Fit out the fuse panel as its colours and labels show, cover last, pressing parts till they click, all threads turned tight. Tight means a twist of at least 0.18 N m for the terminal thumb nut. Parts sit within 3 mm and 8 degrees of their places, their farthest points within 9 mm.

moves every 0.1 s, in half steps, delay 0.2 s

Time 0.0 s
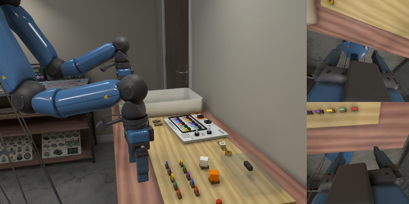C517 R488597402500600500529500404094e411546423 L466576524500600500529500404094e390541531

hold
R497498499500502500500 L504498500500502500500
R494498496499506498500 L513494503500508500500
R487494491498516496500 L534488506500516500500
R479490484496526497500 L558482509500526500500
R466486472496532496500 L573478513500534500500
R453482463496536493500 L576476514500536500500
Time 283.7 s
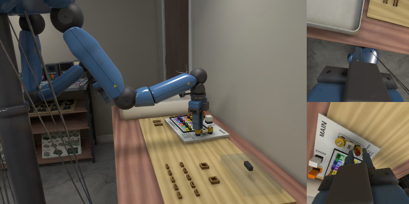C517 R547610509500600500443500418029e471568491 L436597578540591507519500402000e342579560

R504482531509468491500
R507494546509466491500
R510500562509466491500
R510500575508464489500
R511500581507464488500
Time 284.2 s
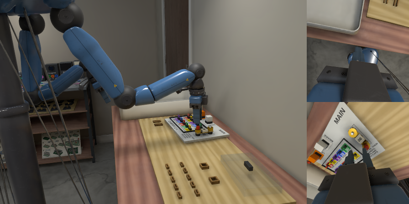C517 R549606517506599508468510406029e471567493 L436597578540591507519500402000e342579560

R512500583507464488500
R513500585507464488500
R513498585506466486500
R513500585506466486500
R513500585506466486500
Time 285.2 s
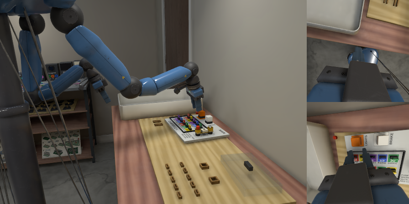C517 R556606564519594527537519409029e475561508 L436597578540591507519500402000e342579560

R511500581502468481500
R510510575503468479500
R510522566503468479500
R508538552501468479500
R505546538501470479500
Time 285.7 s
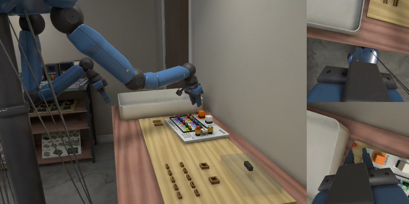C517 R559608586526589537566511426029e478554518 L436597578540591507519500402000e342579560

R503540521501478484500
R502526508501484488500
R501510502501492493500
hold
hold
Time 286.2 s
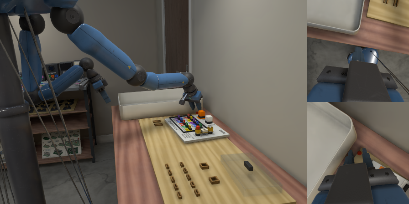C517 R560617594530585543582500443029e480550521 L436597578540591507519500402000e342579560

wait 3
R500500500
hold
hold
R500502500
R503506501
R505510502
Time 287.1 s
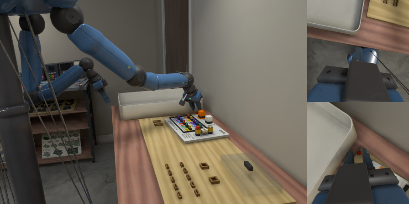C517 R560617593531585543582500442029e480551521 L436597578540591507519500402000e342579560

R505512502
R504514503
R500514500
R500510500
R500508500
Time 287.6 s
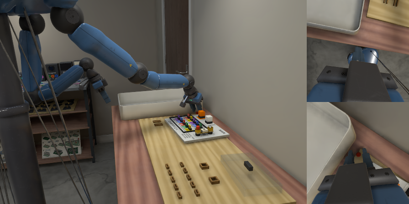C517 R561620594530585543582500442029e482548523 L436597578540591507519500402000e342579560

hold
hold
hold
R500500500500500500471
hold
hold
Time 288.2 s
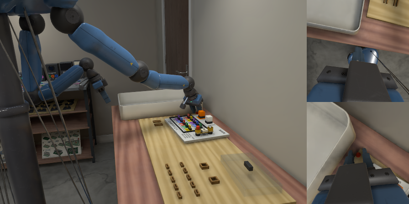C517 R562622594531585543582500442029e483546523 L436597578540591507519500402000e342579560

hold
hold
hold
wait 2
R499492494
R500480487
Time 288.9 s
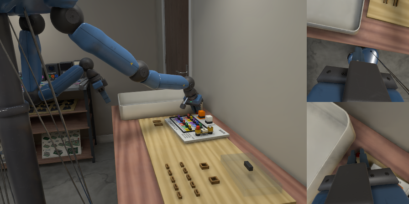C517 R562622594531585543582500442015e483546524 L436597578540591507519500402000e342579560

R500460473
R500444455
R500440433
R500444415
R501462403
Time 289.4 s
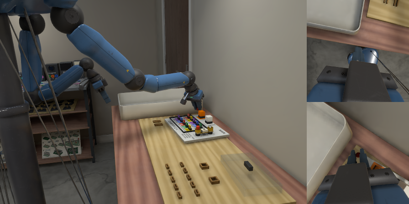C517 R562612586531585543582500442015e478554517 L436597578540591507519500402000e342579560

R502482396
R503496394
R503500394
R503500394
R503500394
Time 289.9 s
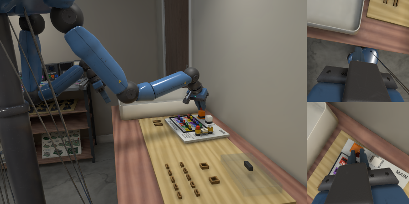C517 R562605562531585544582500442015e472564503 L436597578540591507519500402000e342579560

R501500394
R501500394
R502502401
R503502411
R500504428
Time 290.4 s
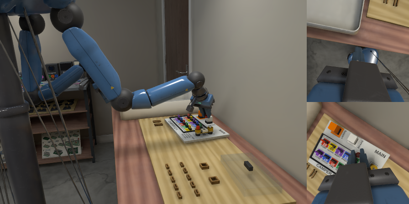C517 R563605530531585544582500443015e468569490 L436597578540591507519500402000e342579560

R501506448
R502506468
R501504484
R499502494
hold
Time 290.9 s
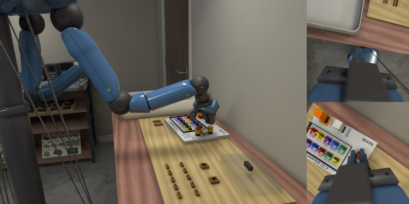C517 R563606514531585543582500443015e467570484 L436597578540591507519500402000e342579560

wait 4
R499502498
R499506498
R499506498
R500506500
R500506500
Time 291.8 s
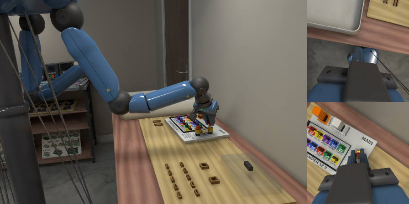C517 R563607514531585543582500443015e466570484 L436597578540591507519500402000e342579560

R500506500
R500504500
hold
hold
R500504500
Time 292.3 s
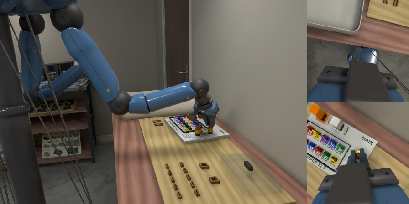C517 R563609514531585543582500442015e466571484 L436597578540591507519500402000e342579560

R500510500
R501514502
R501520502
R502528504
R504532503
R504536503
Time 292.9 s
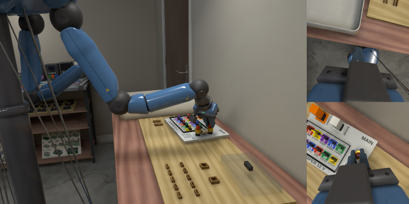C517 R563610514531584544582500442015e466570484 L435596578540591507519500402000e342579560

R504538503
hold
hold
R502530504
R501522502
R501514502
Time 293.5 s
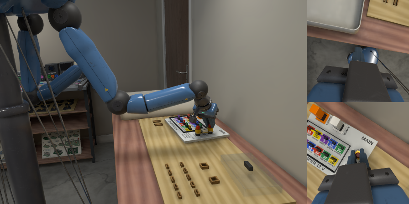C517 R563610514532584544582499443015e466570483 L434596578540591507519500402000e342579560

R500506500
R500502500
R499498498
hold
hold
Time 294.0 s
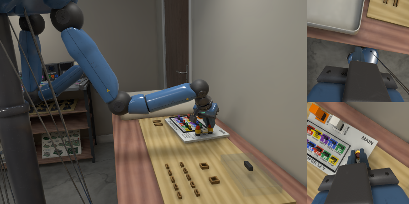C517 R563610514531584544582500443015e466571484 L436597578540591507519500402000e342579560

R500498500500500500540
R500498500500500500540
R499498498501500502540
R499498498501500502540
R498500501500500500530
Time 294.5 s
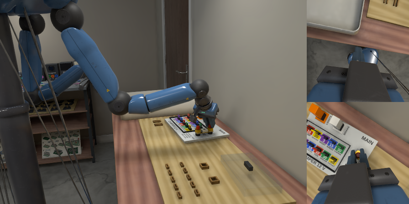C517 R563610514531585543582500443015e466571484 L436596578540591507519500402000e342579560

R498500501
hold
hold
R502494495499500503500
R502486486499502503500
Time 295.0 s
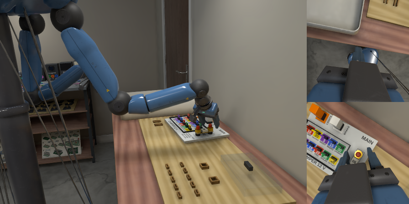C517 R563610514531585544582500443056e466571484 L436597578540591507519500402000e342579560

R506480463498508505500
R511478437495516509500
R516480414495522513500
R517492403495528516500
R518498395493530517500
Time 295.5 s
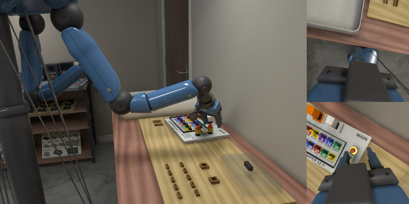C517 R564606506530587540578502437056e468569482 L436597578540591507519500402000e342579560

R518500395491532518500
R518500395490532516500
R518500395489532514500
R518502395491534513500
R518506397490534512500
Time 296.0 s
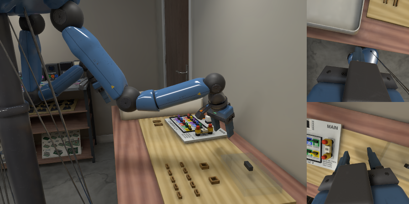C517 R569605477525593526556508418056e477564474 L436597578540591507519500402000e342579560

R518512395489534510500
R518516395489534510500
R516516401489530510500
R516514410490526507500
R512512429493520504500
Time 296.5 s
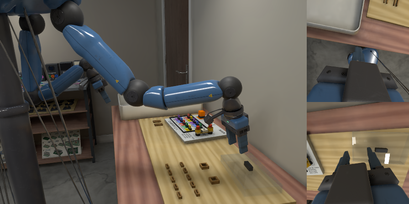C517 R574607448520597510526505404056e486555464 L436597578540591507519500402000e342579560

R506506454496512500500
R503502479497506499500
R501500493
hold
hold
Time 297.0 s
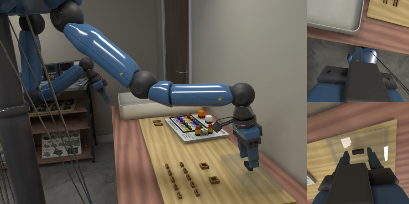C517 R577610432517598503510501401056e492547458 L436597578540591507519500402000e342579560

hold
hold
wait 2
R500502500
R501508502
R501514502
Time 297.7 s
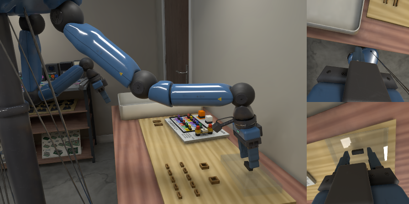C517 R577610432518598502510500400056e492547458 L436597578540591507519500402000e342579560

R501518502498502501500
R500516500
R500510500500500500500
hold
hold
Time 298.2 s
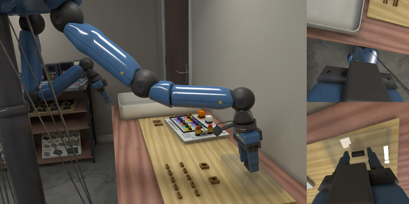C517 R577614432517599501509499400056e492547458 L436597578540591507519500402000e342579560

R498500501500500500460
R498500501500500500460
R500500500500500500460
hold
R500500500500500500460
R498500501500500500461
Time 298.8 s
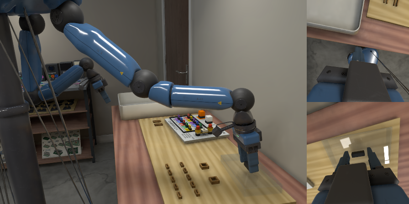C517 R577615432517598501509500400051e492547458 L436597578540591507519500402000e342579560

hold
hold
R500500500
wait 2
R497492504
R496482511
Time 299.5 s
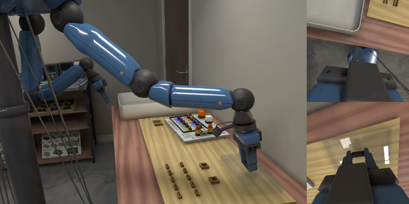C517 R577615432517598501509500400039e492547458 L436597578540591507519500402000e342579560

R495460525
R487438542500498500500
R479428562500496500500
R475432577
R472450592501496502500
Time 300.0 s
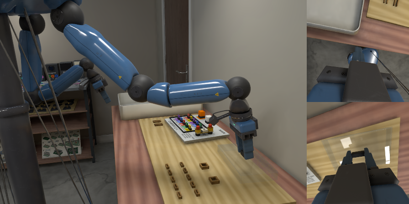C517 R575605439517598501510500401039e489551461 L436597578540591507519500402000e342579560

R469470600501496502500
R470486602500496500500
R468496603500496500500
R468500603503494501500
R467498601
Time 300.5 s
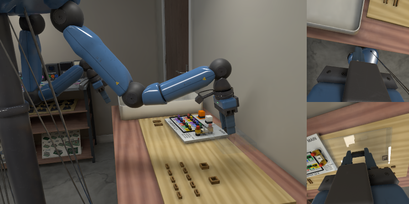C517 R567595465517598502513499401039e482560473 L436597578540591507519500402000e342579560

R467498601500496500500
R468500603500494500500
R468500603
R467498601500496500500
R467498601500496500500
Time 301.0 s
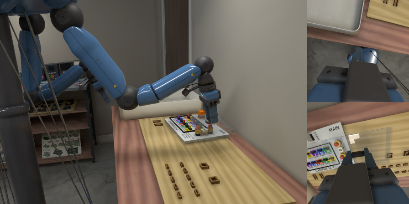C517 R558595493517599503518500402039e474566484 L436597578540591507519500402000e342579560

R467498601501496502500
R469498600502494499500
R469498600502494499500
R468500598500496500500
R470502593500496500500
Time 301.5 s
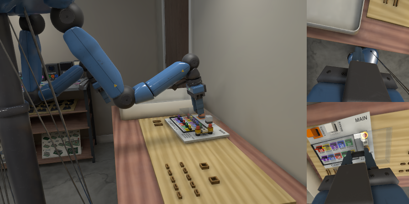C517 R549595521517598504522500402039e469568495 L436597578540591507519500402000e342579560

R474512582
R479524566501498502500
R485542547501498502500
R490550529502498499500
R494540514
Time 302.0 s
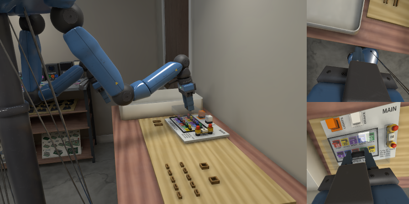C517 R542600543516599504525500403039e467567504 L436597578540591507519500402000e342579560

R498522505
R498510501
R499502498
R499498498
hold
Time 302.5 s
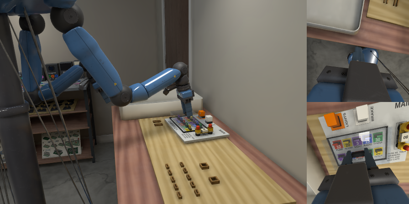C517 R541608546517598505525500403039e464568504 L436597578540591507519500402000e342579560

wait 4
R500500500
R499504498
R499504498
R500506500
R500506500
R500504500
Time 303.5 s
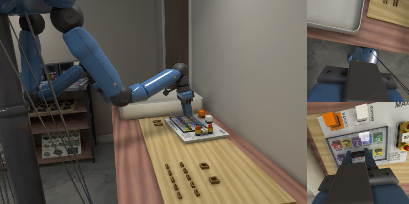C517 R541609546517598504525500403039e464568504 L436597578540591507519500402000e342579560

R500502500
hold
hold
R500502500
R500508500
R500514500
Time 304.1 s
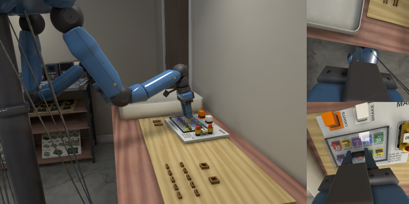C517 R541610546517599504525500403039e464568504 L436597578540591507519500402000e342579560

R500520500
R502528499
R502536499
R502538499
R502540499
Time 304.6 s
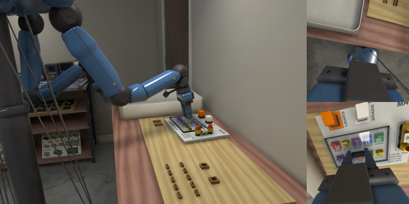C517 R541611546517598504525500403039e464568504 L435596578540591508519500402000e342579560

R502542499
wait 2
R502532499
R500524500
R500514500
R500504500
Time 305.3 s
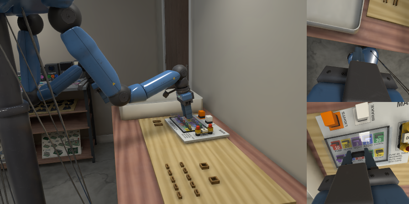C517 R541611546518598505525500403039e464568504 L435596578540591508519500402000e342579560

R500500500
R498496501
hold
hold
hold
